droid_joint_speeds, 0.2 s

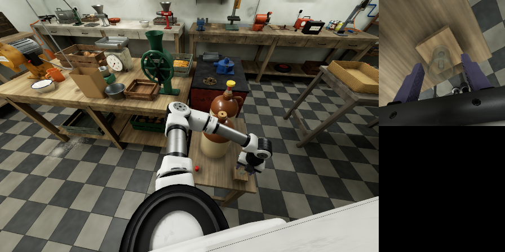R joints 2 85 108 119 103 76 97, 439 -355 83, 0 0 -100, -64 -77 0, 58. Torso joints 640. Base. Camera 246 -16 748, 64 -13 -76, -21 -98 0

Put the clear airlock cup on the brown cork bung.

[-0.02, -0.01, -0.01, -0.02, -0.04, -0.01, 0.04, 0.69, 0.000, 0.000, 0.000, 0.00]
